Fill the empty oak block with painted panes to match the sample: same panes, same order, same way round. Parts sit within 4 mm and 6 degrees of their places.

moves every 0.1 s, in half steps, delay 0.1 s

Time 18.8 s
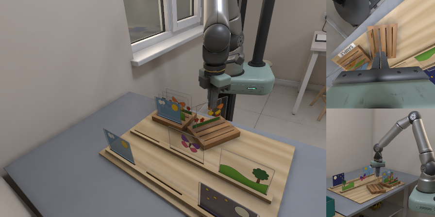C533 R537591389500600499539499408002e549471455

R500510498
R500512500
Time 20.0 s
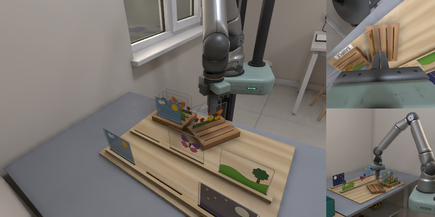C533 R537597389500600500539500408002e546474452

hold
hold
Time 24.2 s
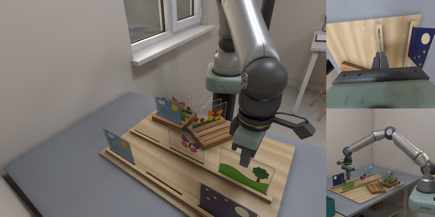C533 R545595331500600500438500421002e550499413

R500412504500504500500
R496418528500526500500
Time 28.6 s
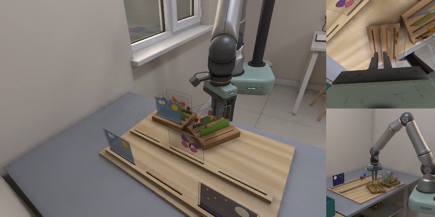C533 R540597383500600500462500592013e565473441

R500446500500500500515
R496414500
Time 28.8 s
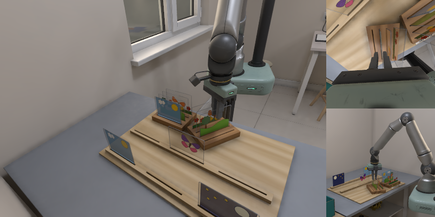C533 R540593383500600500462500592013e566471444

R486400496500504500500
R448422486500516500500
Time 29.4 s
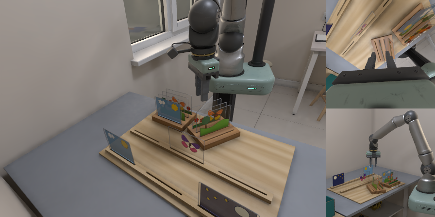C533 R523575378500600500481500598028e563471446

R382508466500552500500e444542446
R382508468500552502500e440548448
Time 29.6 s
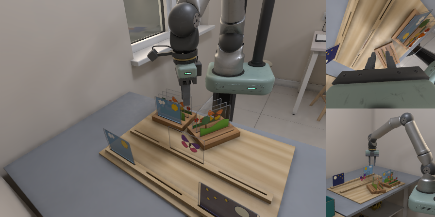C533 R510575375500600500501500600028e558475440

R382510468500552502500
R384510468500554500500
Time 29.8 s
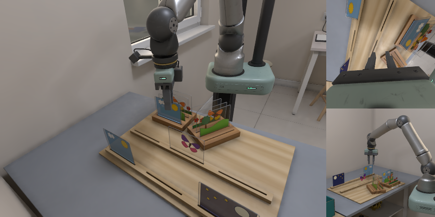C533 R496576372500600500521500598028e551481434

R384508468498552500500
R384510468498540502500
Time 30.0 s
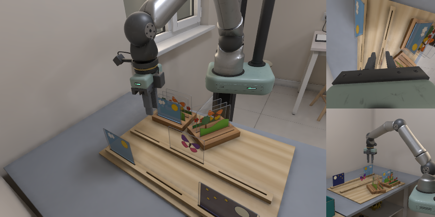C533 R483577368501600501541499591028e544488428

R388512468500528502500
R410526474500516500500
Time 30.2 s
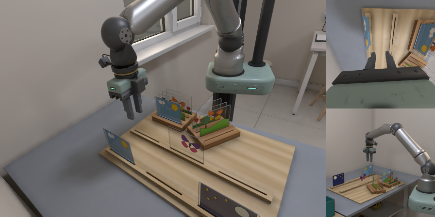C533 R470578365500600500556500583028e536497423

R436536482
R468532490498500502500
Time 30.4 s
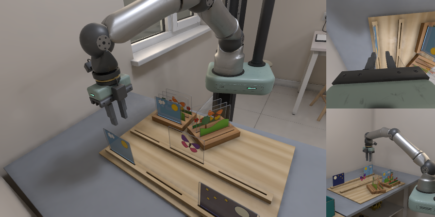C533 R460581362501600501561499579028e528508420

R490526496
R500514498
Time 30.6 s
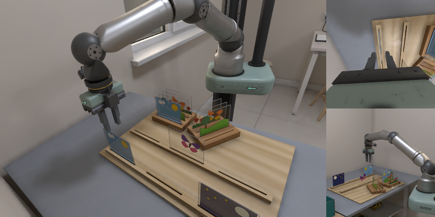C533 R455585362501600500562499579028e524513419

hold
hold
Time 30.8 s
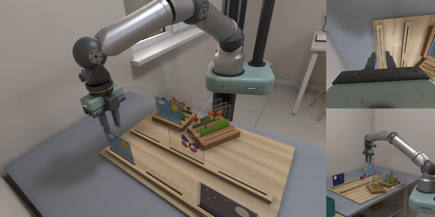C533 R455587361500600500562500579028e524514419

hold
hold
R500514500
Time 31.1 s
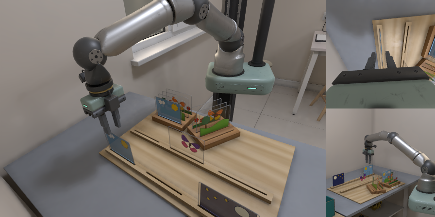C533 R455587361500600500562500579028e524514419

R502528502
R502540500
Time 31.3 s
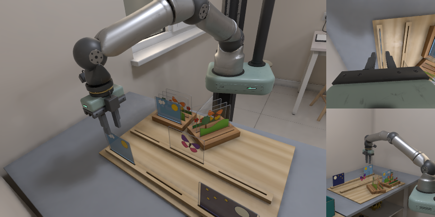C533 R455589361500600500562500579028e524514418

R502544500
R500540500
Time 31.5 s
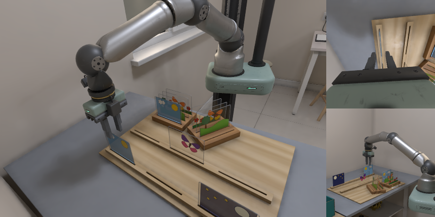C533 R456592361500600500562500579028e524515418

R500528500
R500514500
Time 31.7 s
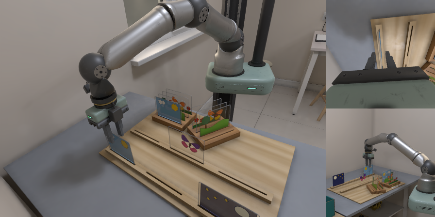C533 R456597361500600500561500579028e524516417

hold
R500500500
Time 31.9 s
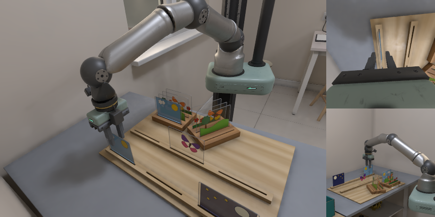C533 R456599361500600500561500579028e523517417

R500500500500500500472
hold
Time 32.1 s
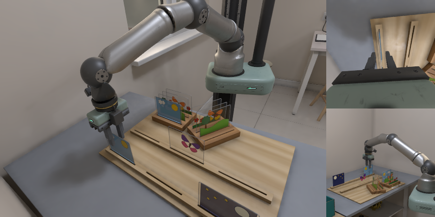C533 R456599361500600500561500579028e523517417

hold
hold
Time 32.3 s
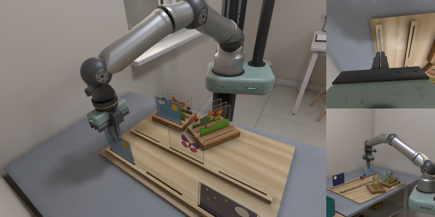C533 R456599361500600500561500579002e523517417

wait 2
R500480500
R500456500
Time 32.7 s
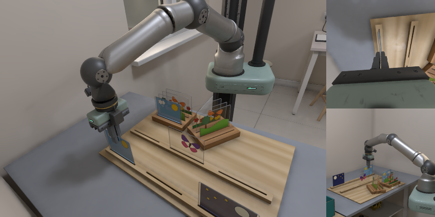C533 R456599361500600500562500579002e523517417

R500424500
R504402502
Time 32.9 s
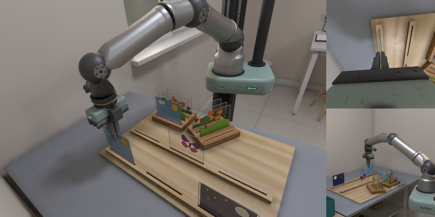C533 R456594361500600500561500579002e524515418

R530394506500494500500
R560402512500486500500
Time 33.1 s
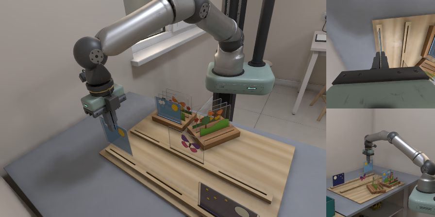C533 R456583361500600500561500579002e525512419

R586424518500476500500
R604446522500468500500
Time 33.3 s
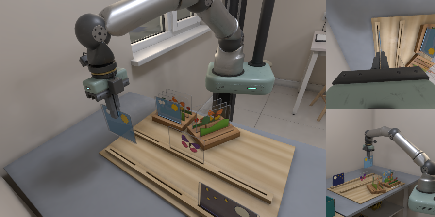C533 R462572362500600500557501582002e530503422

R614460524502462500500
R618466524502458500500
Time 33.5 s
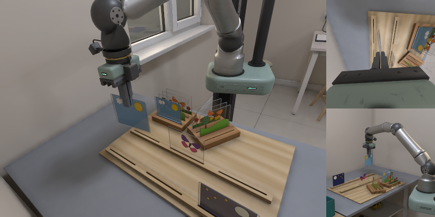C533 R474566365500600499547501588002e539492426

R618468524500458498500
R618468524500458498500
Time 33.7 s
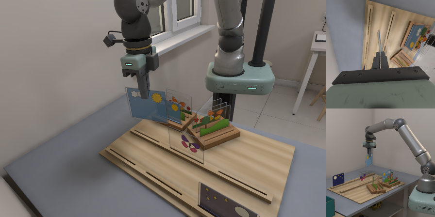C533 R487562367499600500532501595002e548483432

R618474524502456500500
R618482524502458500500
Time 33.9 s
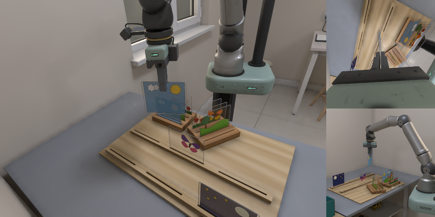C533 R500559370500600499516501599002e555477438

R620494524500458498500
R618508524500458500500
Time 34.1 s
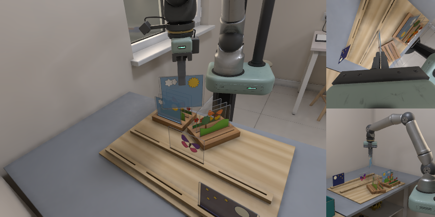C533 R513557372500600500500500600002e561472444

R610536522502460500500
R594564518502464498500
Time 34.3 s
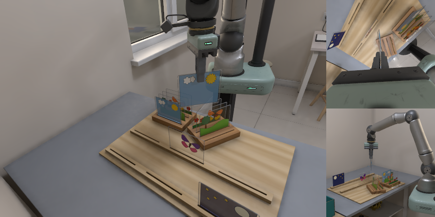C533 R530559375499600500479500598002e568468452

R564592512500472498500
R538606508500482500500
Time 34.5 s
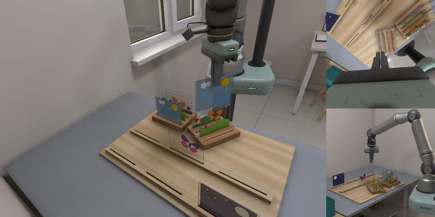C533 R538565376500600500469500595002e569468452

R516602504
R504584500
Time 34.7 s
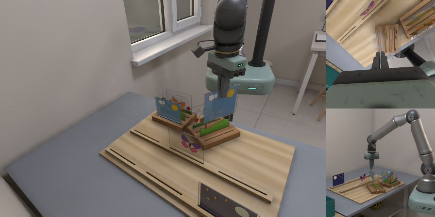C533 R542577377500600500462500593002e569469449

R500556500
R500530500
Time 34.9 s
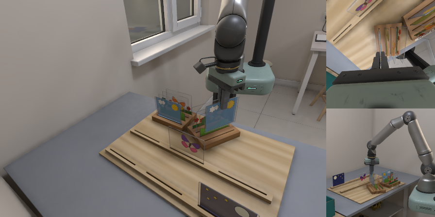C533 R543587377500600500462500592002e567471443

R500512502
hold
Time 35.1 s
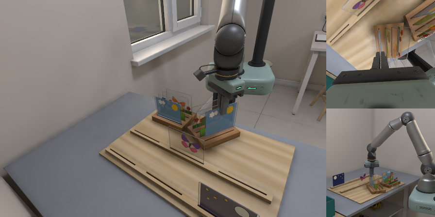C533 R543590377500600500462500592002e567472441

hold
hold
R500504498
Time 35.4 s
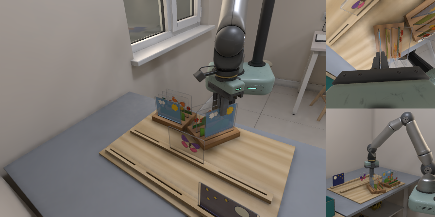C533 R543591377500600500462500592002e567472441

R500508498
R500510498
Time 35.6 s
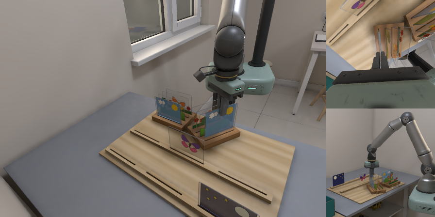C533 R543592377500600500462500592002e567473440

R500512500
R500516500
